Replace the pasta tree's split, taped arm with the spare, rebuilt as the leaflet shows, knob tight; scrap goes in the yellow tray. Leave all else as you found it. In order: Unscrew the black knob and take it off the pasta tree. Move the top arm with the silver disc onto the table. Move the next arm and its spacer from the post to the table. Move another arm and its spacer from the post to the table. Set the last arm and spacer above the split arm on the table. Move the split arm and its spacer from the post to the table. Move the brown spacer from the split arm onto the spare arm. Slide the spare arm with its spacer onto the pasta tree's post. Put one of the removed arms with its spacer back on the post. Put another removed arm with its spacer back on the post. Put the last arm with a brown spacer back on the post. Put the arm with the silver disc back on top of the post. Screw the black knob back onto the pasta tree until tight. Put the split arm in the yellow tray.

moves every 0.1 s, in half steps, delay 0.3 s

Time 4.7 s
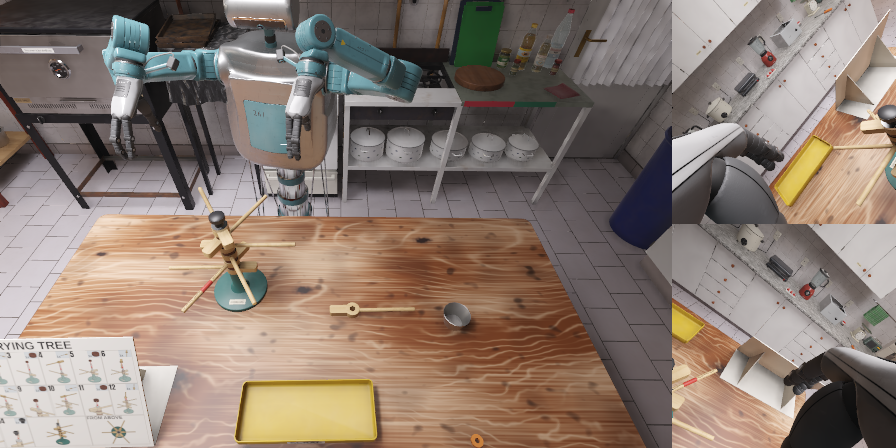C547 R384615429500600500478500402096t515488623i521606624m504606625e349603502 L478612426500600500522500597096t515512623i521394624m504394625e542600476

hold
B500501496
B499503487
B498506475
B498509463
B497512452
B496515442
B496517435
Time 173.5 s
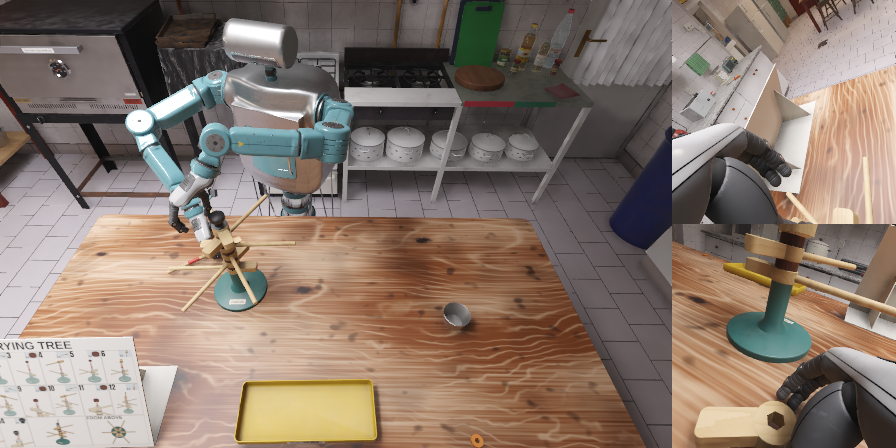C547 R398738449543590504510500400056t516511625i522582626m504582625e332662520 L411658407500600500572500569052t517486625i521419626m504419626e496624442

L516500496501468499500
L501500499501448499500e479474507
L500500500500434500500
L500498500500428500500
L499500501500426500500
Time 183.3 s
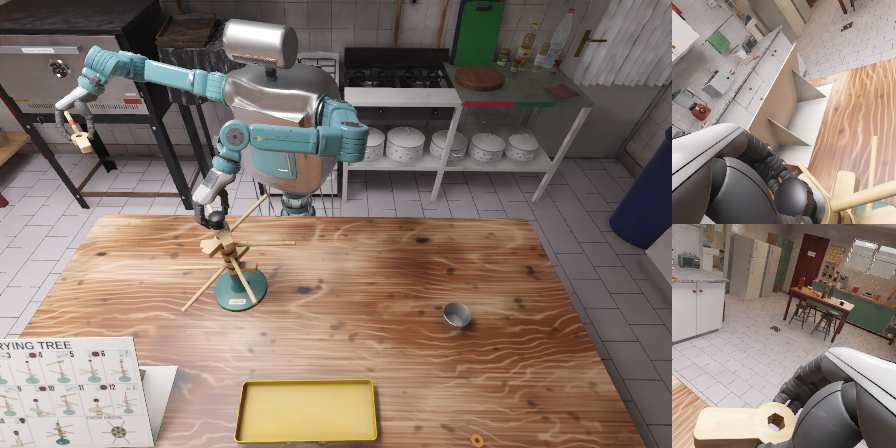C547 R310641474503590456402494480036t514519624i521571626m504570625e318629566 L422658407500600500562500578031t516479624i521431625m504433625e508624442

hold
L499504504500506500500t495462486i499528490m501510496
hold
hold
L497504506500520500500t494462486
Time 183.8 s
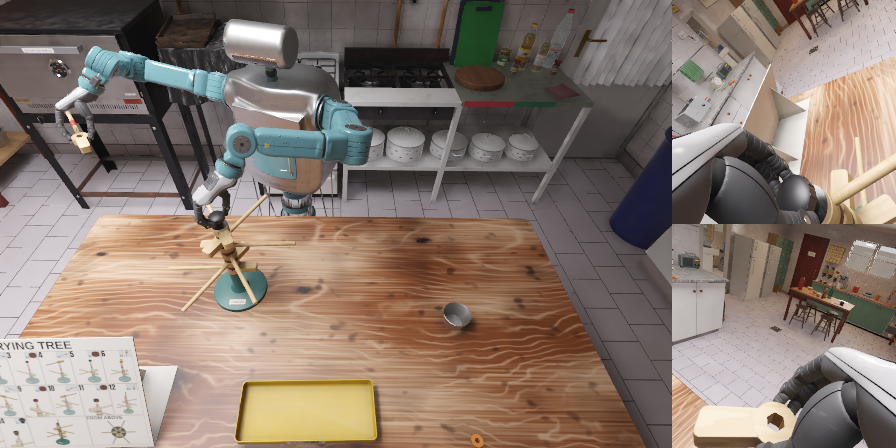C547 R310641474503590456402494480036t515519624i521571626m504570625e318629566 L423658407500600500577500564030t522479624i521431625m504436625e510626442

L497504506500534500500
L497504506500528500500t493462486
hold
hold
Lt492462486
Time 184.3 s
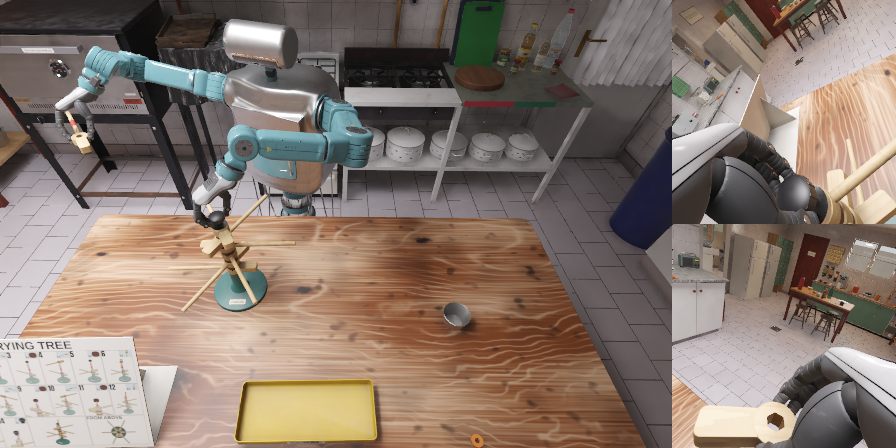C547 R310641474503590456402494480036t515519624i521571626m504570625e318629566 L423658407500600500585501553030t522479624i523431626m505435625e510627441

L497504506501506499500
L497504506501518499500
L497504506500528500500t491462485
L499504504500522500500
hold
hold
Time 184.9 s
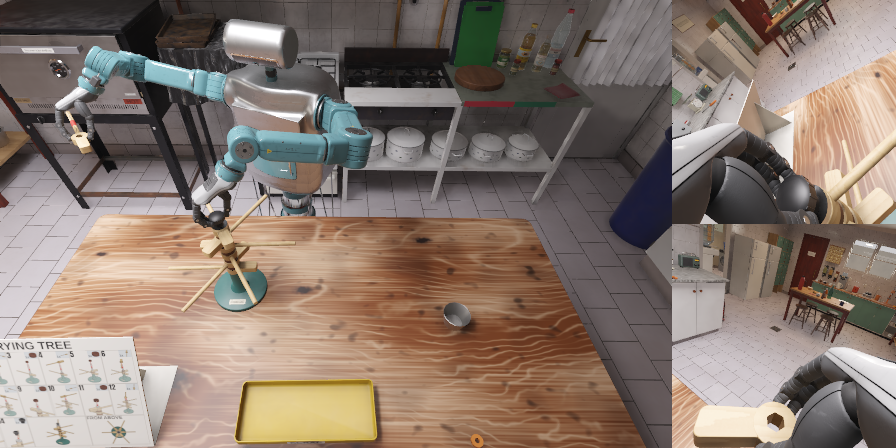C547 R310641474503590456402494480036t515519624i521571626m504570625e318629566 L422658407500600500588500548030t521479624i523431626m505435625e510628441

Rt501517497 Lt490463485
Lt497472491i498522493m500508497
Lt496490498i499508498m500503499
Lt500501500i500499500m500499500
L500504506t499501500i501499500
Lt499502500i501498500m500498500
Lt500502500i500498500m501498500
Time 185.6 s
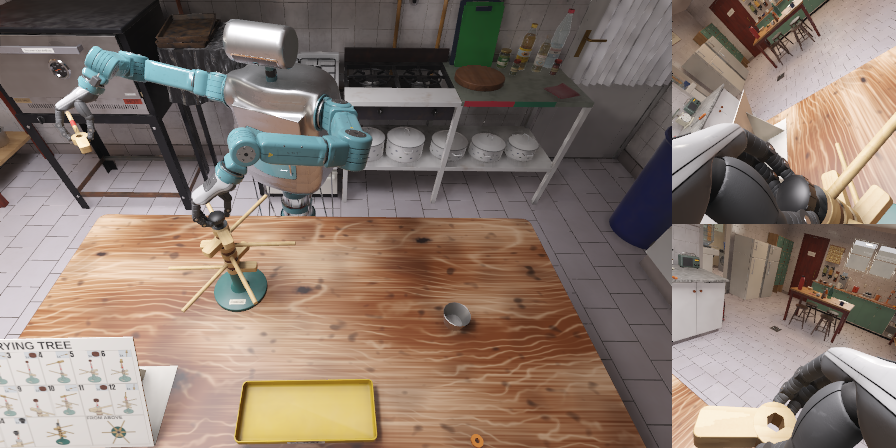C547 R310641474503590456402494480036t515519624i521571626m504570625e318629566 L422658407500600500591500541032t522479624i522430626m504435625e510629441

L500498503t499505500i500496500m501493500
L500474503t497508500i499491500m501485500
L503448503t495512500i499487500m500479499
L520438514t495512500i499487499m499483499
L540440528t497508500i499491499m499491500
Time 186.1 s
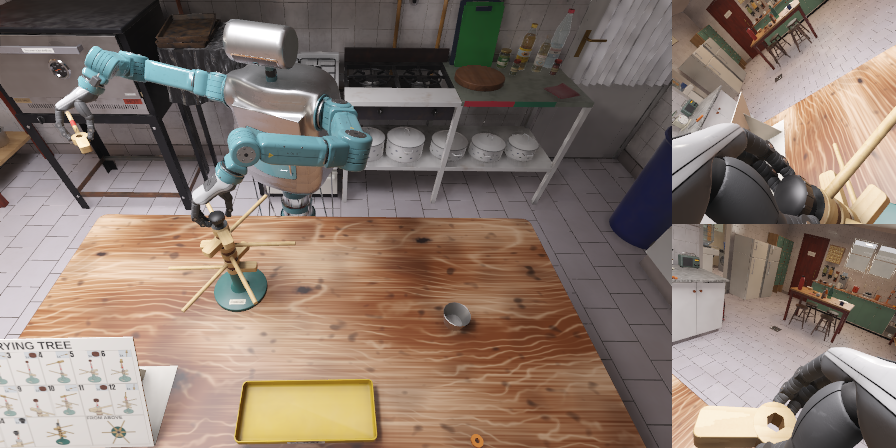C547 R310641474503590456402494480036t515519624i521571626m504570625e318629566 L422658407500600500592500540041t521483624i523425626m505429625e510629441

L561452541t498504500e555480516
L572462550t499501500m500500501e572484521
L578466552m500501500e575492524
L575468552e566496524
L564474544e554496523
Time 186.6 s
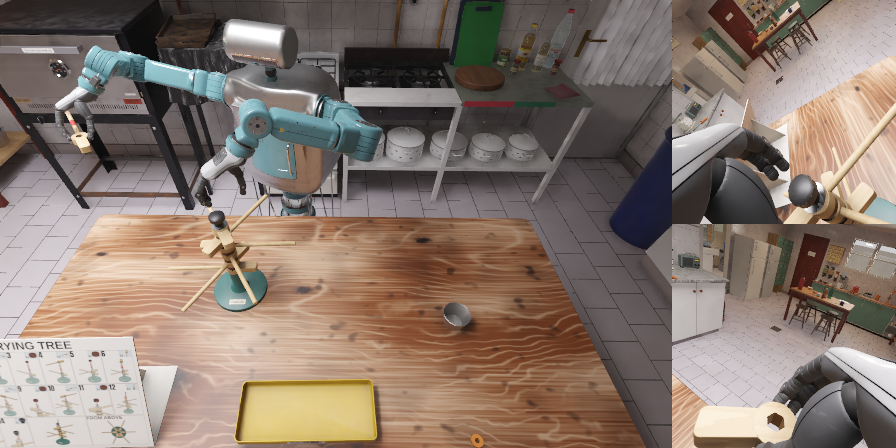C547 R310641474503590456402494480036t515519624i521571626m504570625e318629566 L432643414500600499592500540071t516496624i521411625m504410625e515624443

L548480534
L528490520
hold
hold
hold
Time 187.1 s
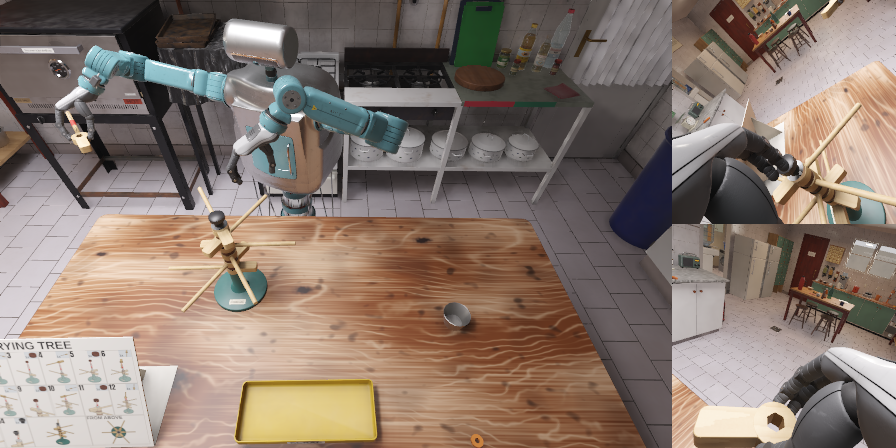C547 R310641474503590456402494480036t515519624i521571626m504570625e318629566 L449636426500600499592501540070t516496624i521411625m504411625e532622450

B500501501
B499507508
B496517520
B494529534
B491540547
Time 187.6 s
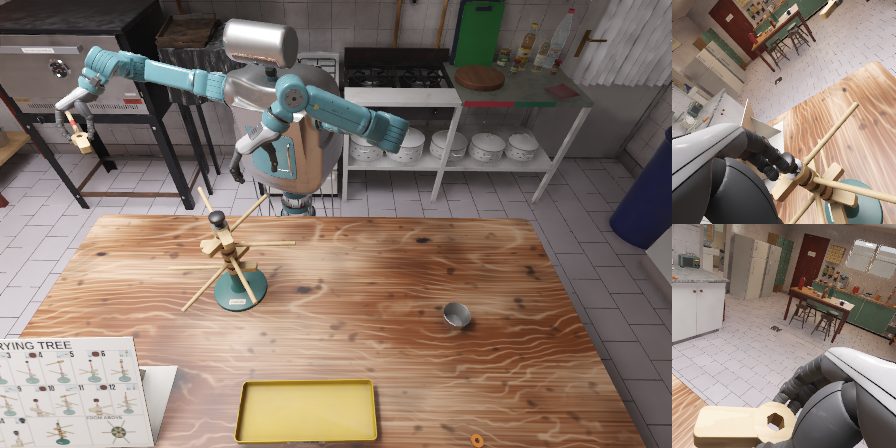C547 R310641474504590456402494480036t515519624i521571626m504570625e318629566 L450636426500600500592500540070t516496624i521411625m504411625e533622450

B489549557
B487555564
B486559569
B485560571
B485558569
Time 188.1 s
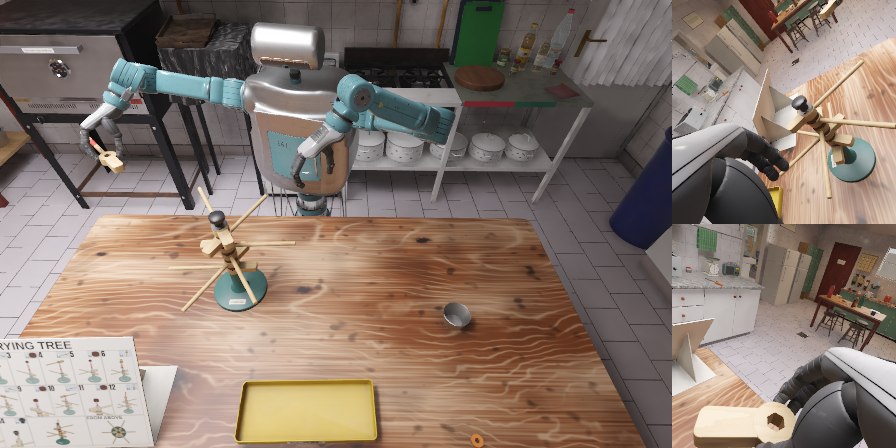C547 R347641447511590457407494464036t515519624i521571626m504570625e336629543 L492636423500600500584500555070t516496624i521411625m504411625e565622459

B486554564
B488548557
L496498501 B491540548
B494530536
B496519523
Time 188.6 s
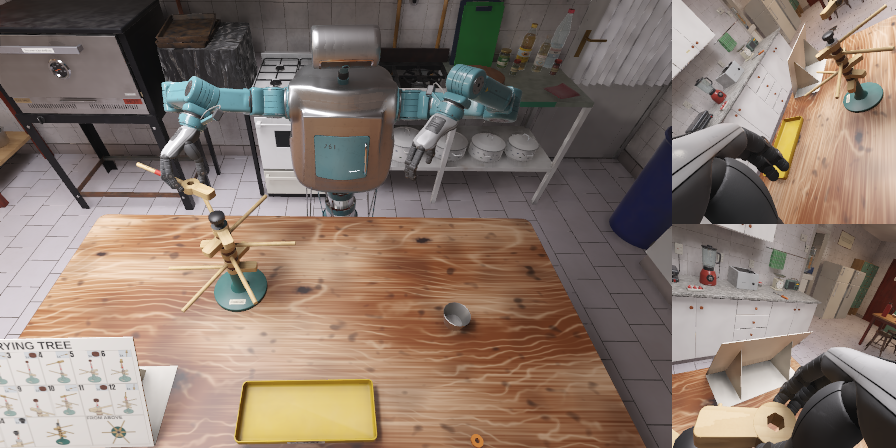C547 R412641419521590462420494441036t515519624i521571626m504570625e376629508 L559636434500600500566500575070t516496624i521411625m504411625e620623488

R492502500499500499500 B498508510
B502504508
B506508518
B510516533
Rt500517496i500488497 B513524546
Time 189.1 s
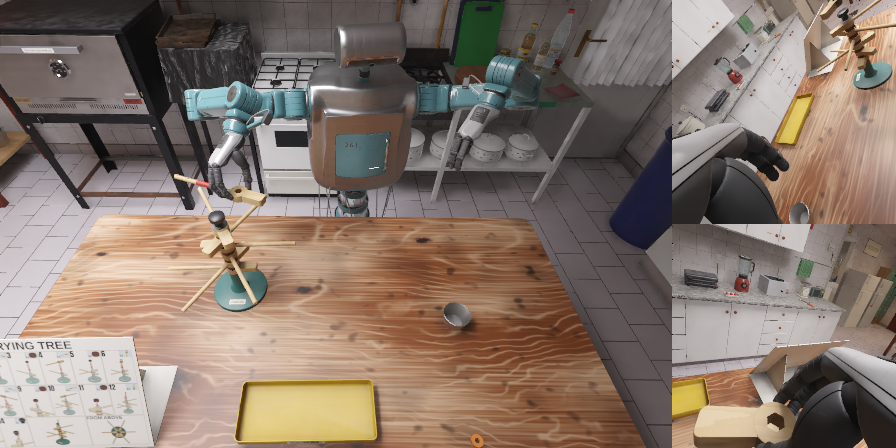C547 R438641413525590464426494433036t515519624i521571626m504570625e398629496 L583636443500600500559500581070t516496624i521411625m504411625e642622506

R508498500 B516531556
B518535563
B519537569
B519538572
B518538571
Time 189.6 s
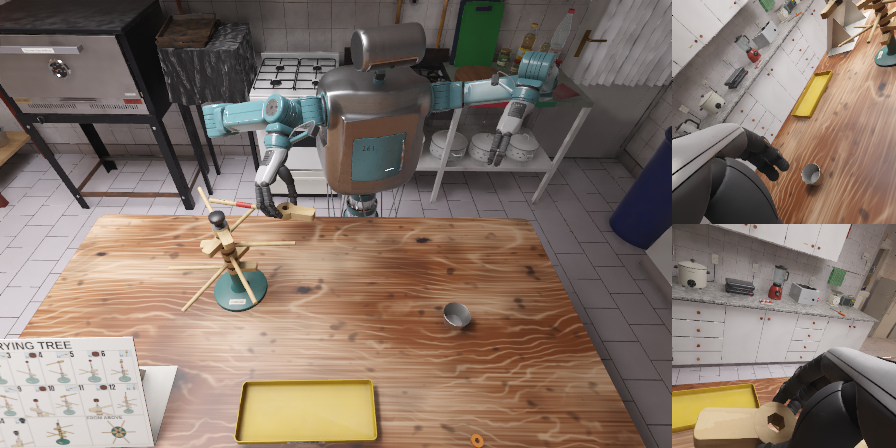C547 R475641396531589468438494422036t514519624i522571626m504570625e418629476 L612636449500600500545500590070t516496624i521411625m504411625e658622519

B518536568
B517533563
Rt503517497 B515529556
B512524546
B509517534
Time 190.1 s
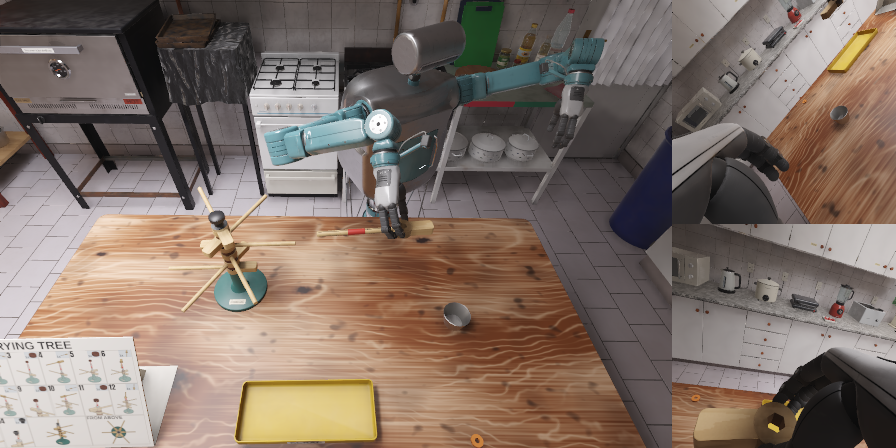C547 R542641384538590478461494408036t514519624i522570625m504570625e466629444 L660636472500600500519500598070t516496624i521411625m504411625e685622551

B506510520
hold
hold
hold
hold
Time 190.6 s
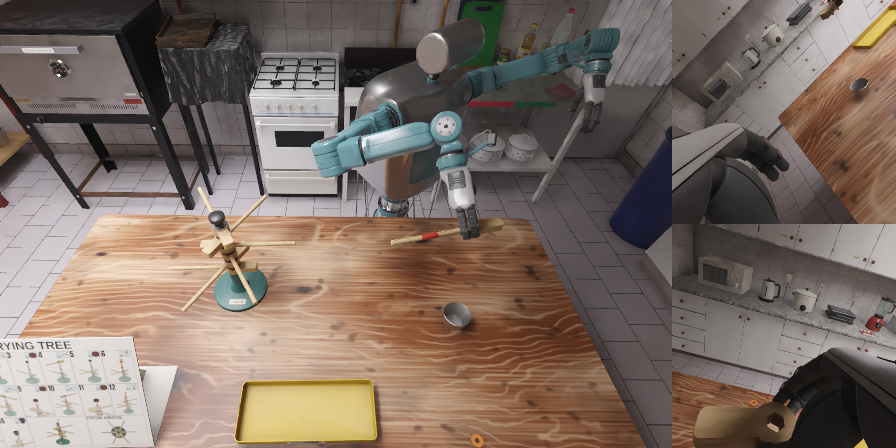C547 R576641384541590483474494404036t515519624i522571625m504570625e497629433 L681636488500600500505500600070t516496624i521411625m504411625e696622573

hold
hold
hold
hold
hold
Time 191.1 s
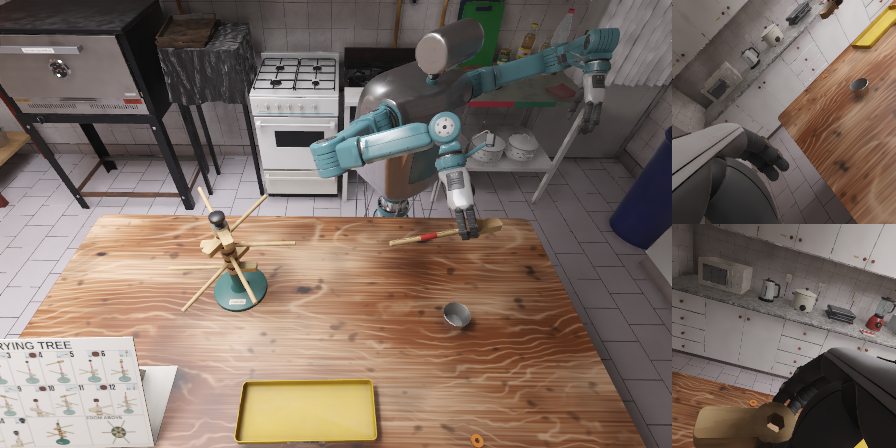C547 R575641384541590483474494404036t515519624i522571625m504570625e496629433 L681636487500600500506500600070t516496624i521411625m504411625e696622573

R500502500 L500502500
R501510499e504520493 L501510499e507524487
R501526499e510544487 L501526499e514552477
R503542497501500501500e510560484 L503542497501500501500e516570473
R501552496e510570484 L503552497e517578472
R500554497e507572484 L500554497e517580475
R500550500e506566486 L499550499e514572477
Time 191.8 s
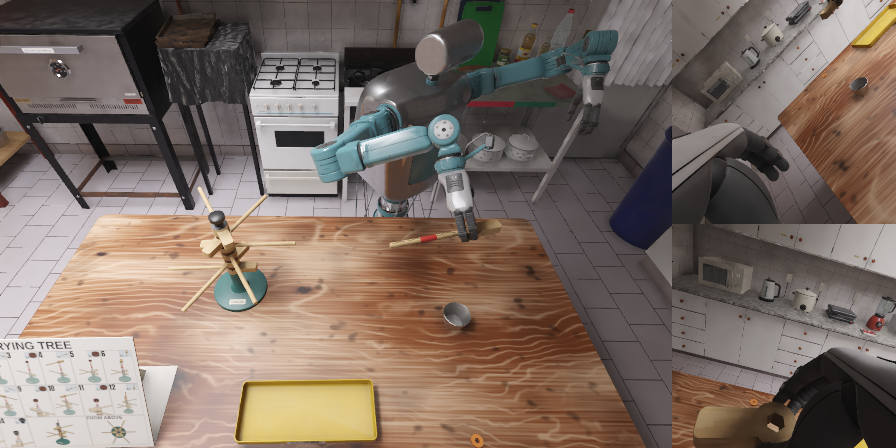C547 R575644384541590483474494404036t515519624i522571625m504570625e497633431 L681639487500600500505500600070t516496624i521411625m504411625e698628571

R500546500e507562487 L500546500e513566479
R500544500e508560486 L500544500e513564479
R500546500e507560487 L500546500e513564479
R500544500e507558487 L500544500e513562479
R499542501e508558486 L499542501e511562477
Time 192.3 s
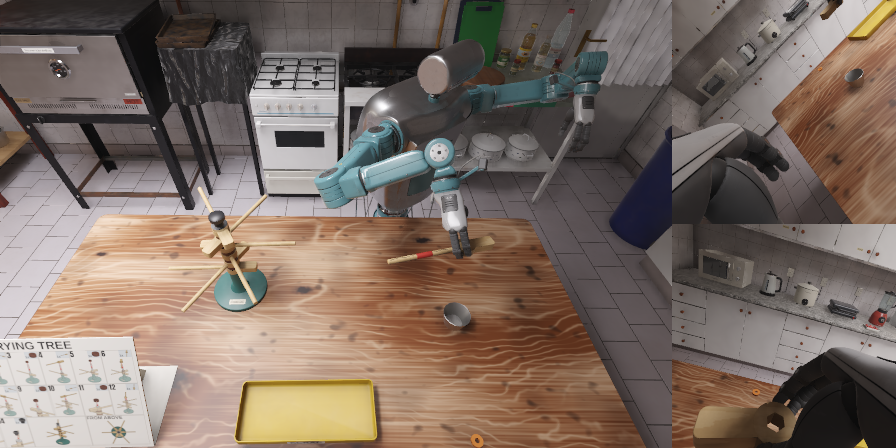C547 R576658383541590483474494404036t515519624i522571625m504570625e499651427 L681653487500600500505500600070t516496624i521411625m504411625e702648565

R499536504e510554487 L497536503e510556476
R499522504e510544487 L497524503e509544475
R497508503e511530489 L497508503e506528477
Le501512484
R500498500 L499498501499500499500
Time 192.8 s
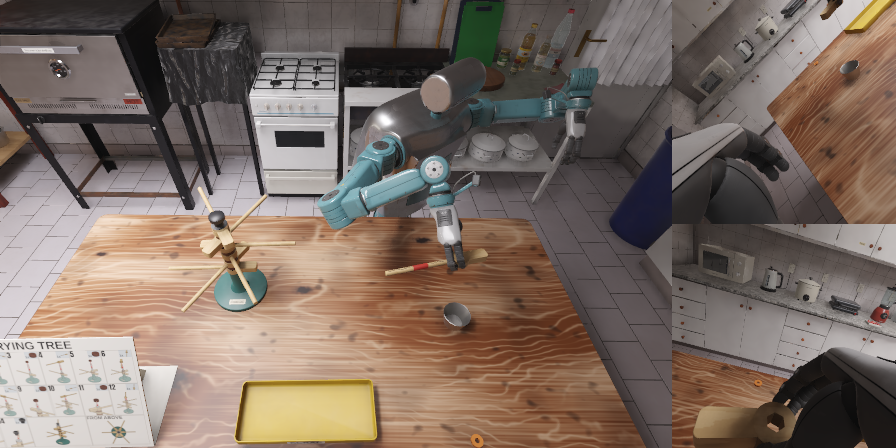C547 R576669384541590483474494404036t515519624i522571625m504570625e501667424 L681664487500600500506500600070t516496624i521411625m504411625e705665559

hold
R501502501500500500500
R499504496
R483508475500504500500
R466514452500506500500
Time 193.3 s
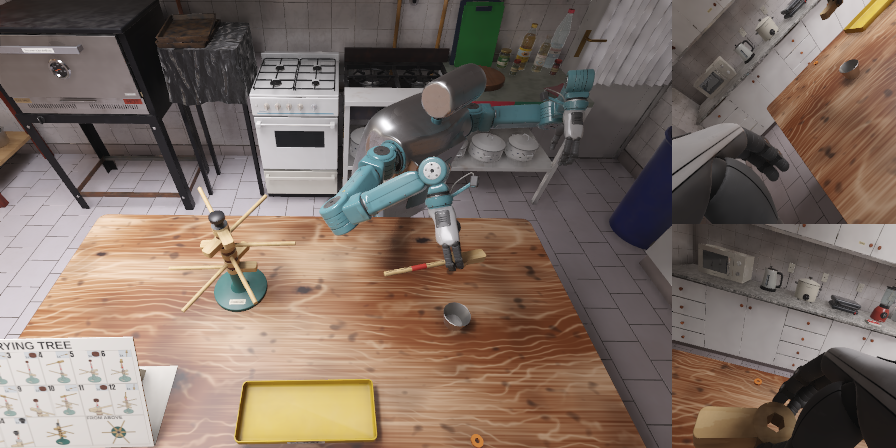C547 R575670384541590483474494404036t515519624i522571625m504570625e502671423 L680665488500600499506501600070t516496624i521411625m504411625e706668556

R452524429500510500500
R445528417500512500500
R439532414500512500500
R436534414499512499500
R438540415497512500500
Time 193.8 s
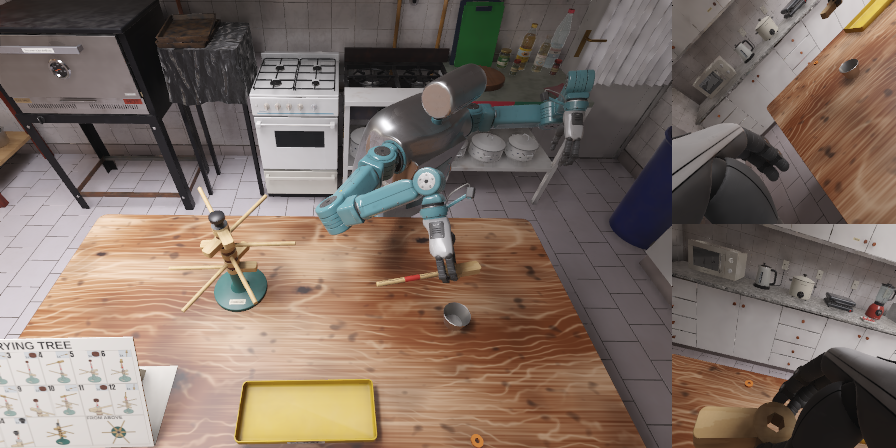C547 R569673375540590482470494405036t515519624i522571625m504570625e499672425 L680665487500600500506500600070t516496624i521411625m504411625e706668556

R438546418499512501500
R441550421500510500500
R439554422499510499500
R438560426497510500500t503517497i499488497
R439564431499510501500
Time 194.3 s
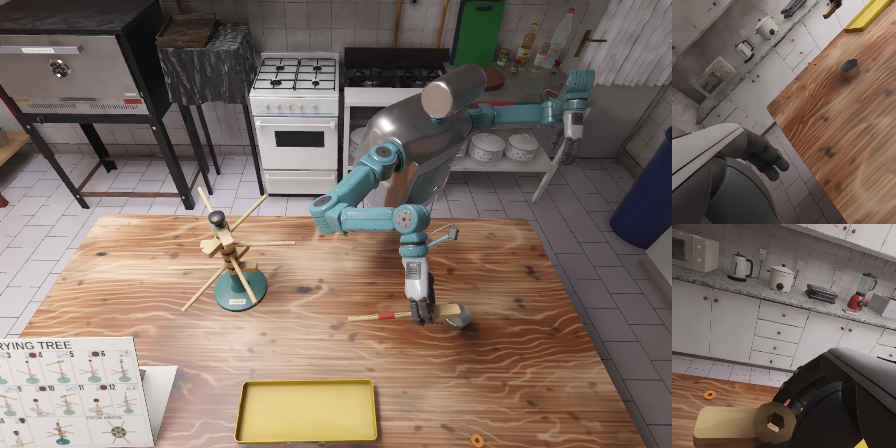C547 R553683352538590478460495409036t515519624i522571625m504570625e494675427 L680665487500600500506500600070t516496624i521411625m504411625e706668556

R442568433499510501500
R443572438499508499500
R443576441499508499500
R446574443
R456562453499506501500
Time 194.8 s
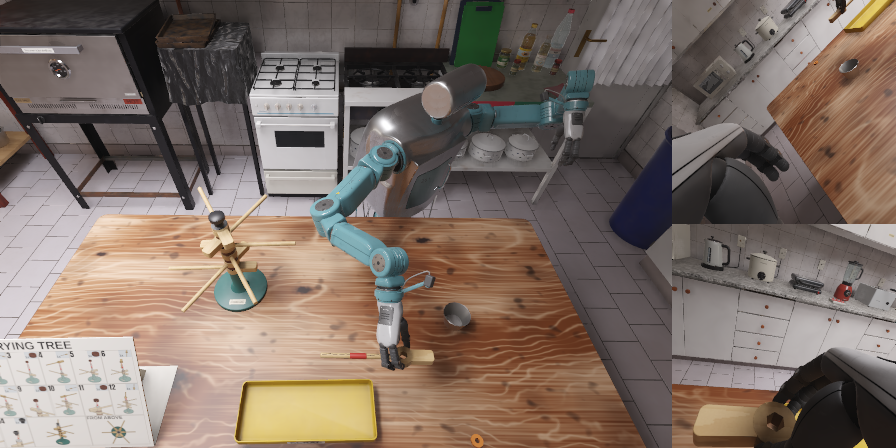C547 R536699332536590475452495412036t516519624i522571625m504570625e494678427 L680665487500600500506500600070t516496624i521411625m504411625e706668556

R469546466
R484526482
hold
hold
R500498500
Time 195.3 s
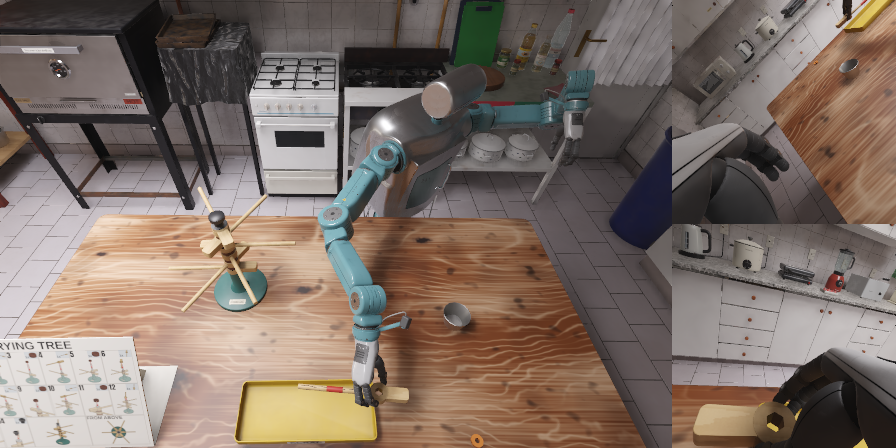C547 R523716319535590473448494415036t516519624i522571625m504570625e500683424 L680665487500600500506500600070t516496624i521411625m504411625e706668556

hold
R496500499500502500500
R473506499500504500500
R446512497500506500500
R424518494500508500500t500517497m500496498
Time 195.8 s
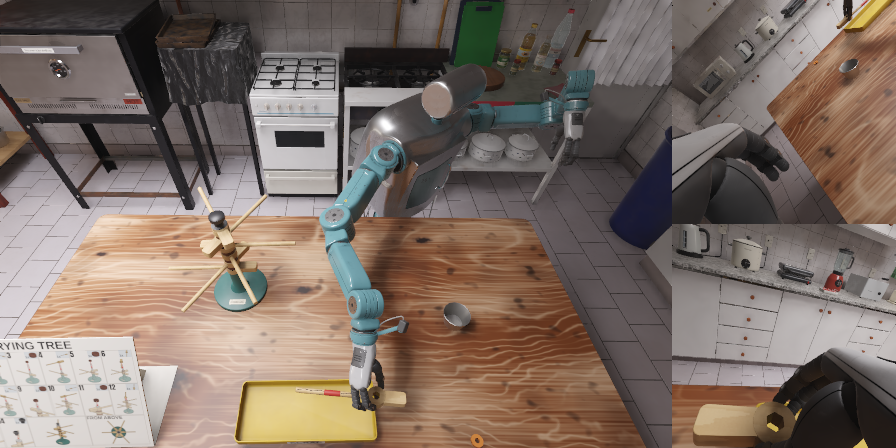C547 R523718318535590472448494415036t516519624i522571625m504570625e501683424 L680665487500600500506500600070t516496624i521411625m504411625e706668556

R418522494500508500500
R432536497500508500500
R455550497
R477558497
R493554499
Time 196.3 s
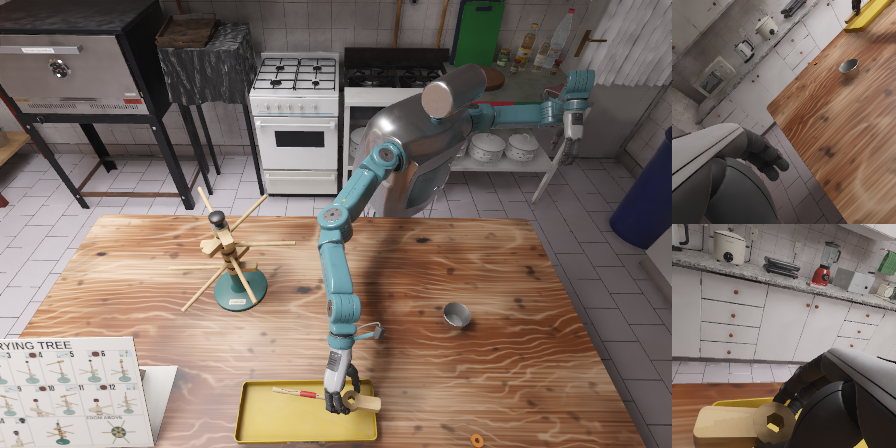C547 R506722317533590470443494418036t515519624i522570625m504570624e499683424 L680665487500600500506500600070t516496624i521411625m504411625e706668556

R500540500
R500526500
R500512500
R500504500500502500500
hold
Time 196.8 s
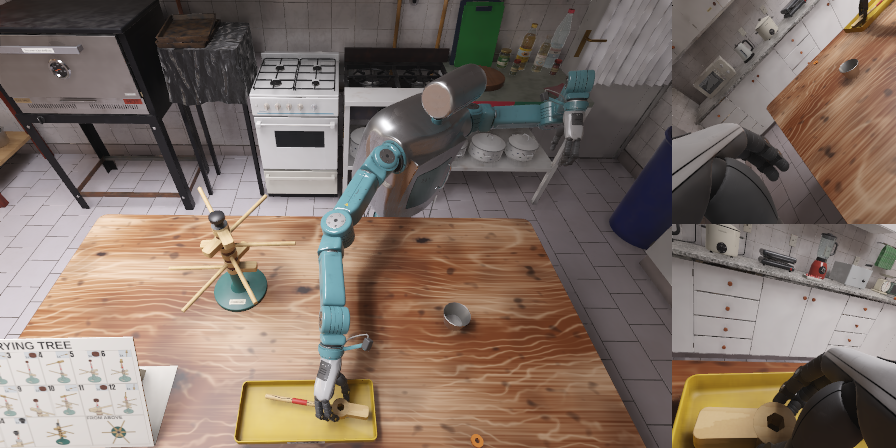C547 R502735317533590470442494419036t515519624i522570625m504570624e501688424 L680665487500600500506500600070t516496624i521411625m504411625e706668556

hold
R500500500500498500500t501513498i499491498m500497499
Rt500504500i500497500m500499500
Rt500499500i500501500m500501500
Rt500499500i500501500
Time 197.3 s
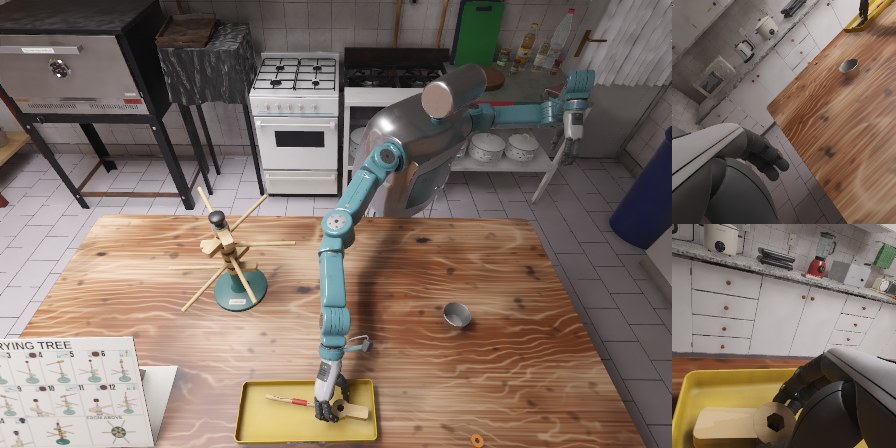C547 R502736317532590470441494419036t515519624i522570625m504570624e501688424 L680665487500600500506500600070t516496624i521411625m504411625e706668556

Rt500499500i500502500m500502500
R500494500t500498500i500502500m500503500
R500472500t500495500i500507500m500507500
R503446503t501495500i500509500m500508501
R513432507t501497500i500507500
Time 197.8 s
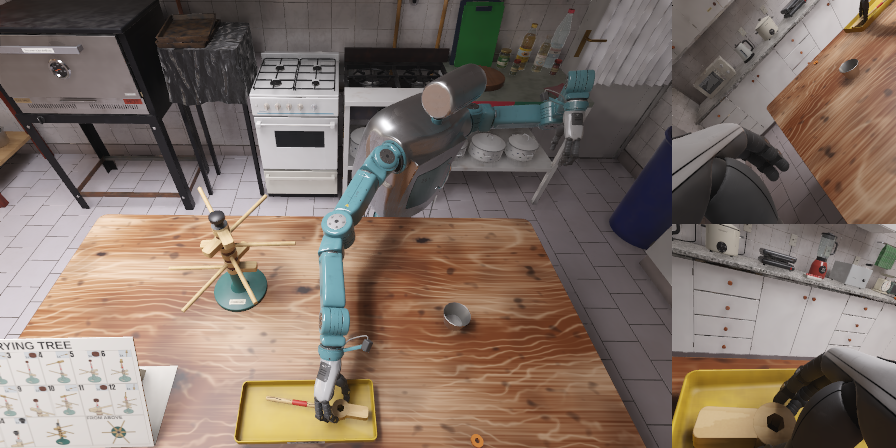C547 R502736317533590470442494419041t514516625i521573626m504572625e501688424 L680665487500600500506500600070t516496624i521411625m504411625e706668556

R528428511t501500500i500503500
R552434518
R574444526
R581448530
R581448530m500501500
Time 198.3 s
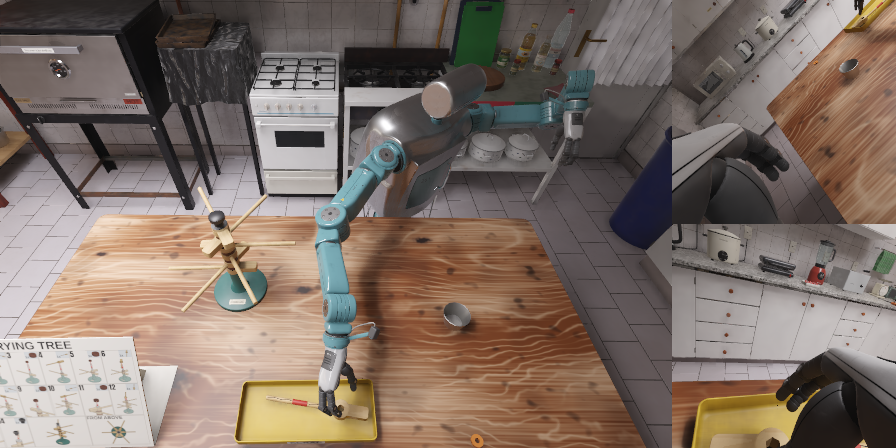C547 R506721318533590470441494419053t515512625i522581626m504580626e497683425 L680665487500600500506500600070t516496624i521411625m504411625e706668556

R581450530
R581452527
R569458524
R552468518e514492492
R527482510e507492496
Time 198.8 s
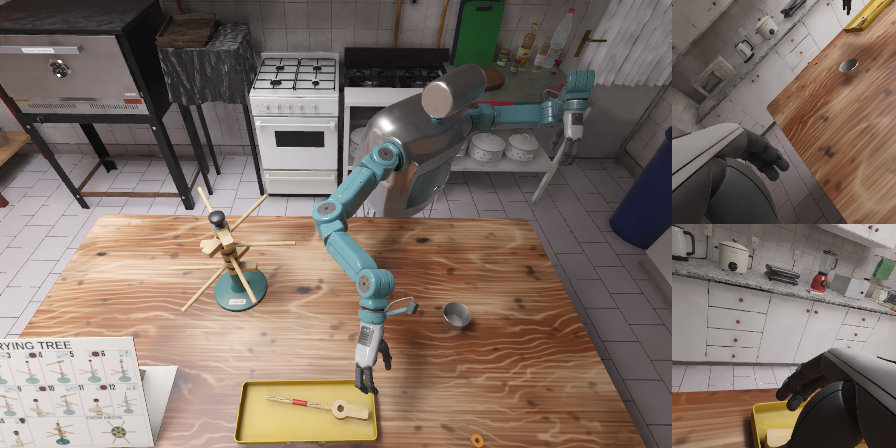C547 R528707326532590469441494419053t515513625i522581626m504581626e495680427 L680665487500600500506500600070t516496624i521411625m504411625e706668556

R508494503e503494497
hold
hold
hold
hold
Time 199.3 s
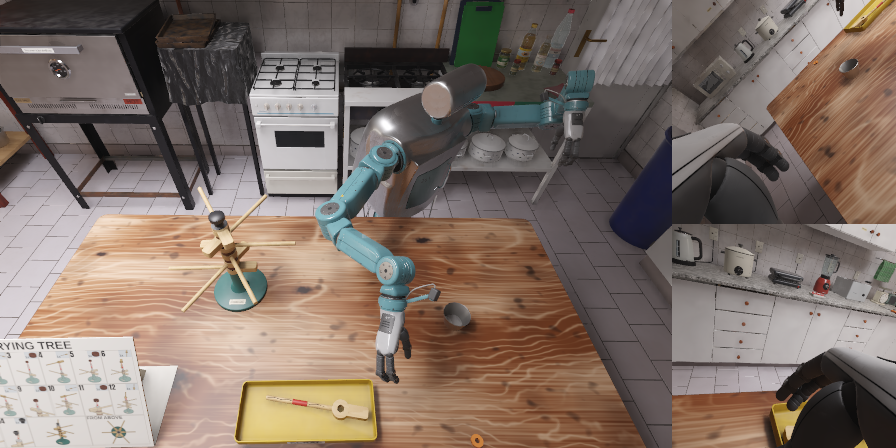C547 R537701330533590470441494419053t515513625i522581626m504581626e498679425 L680665487500600500506500600070t516496624i521411625m504411625e706668556

hold
hold
hold
hold
hold
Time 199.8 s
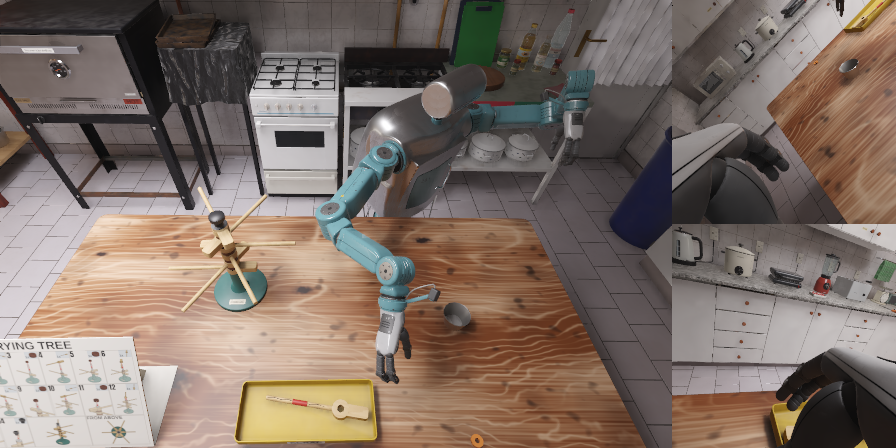C547 R537701329533590470442494419053t515513625i522581626m504581626e498679425 L680665487500600500506500600070t516496624i521411625m504411625e706668556

hold
hold
hold
hold
hold
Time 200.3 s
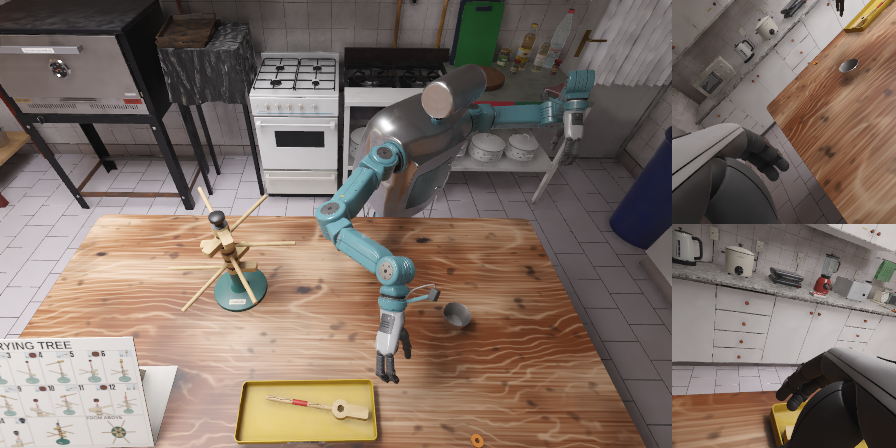C547 R537701329533590470442494419053t515513625i522581626m504581626e498679425 L680665487500600500506500600070t516496624i521411625m504411625e706668556

done
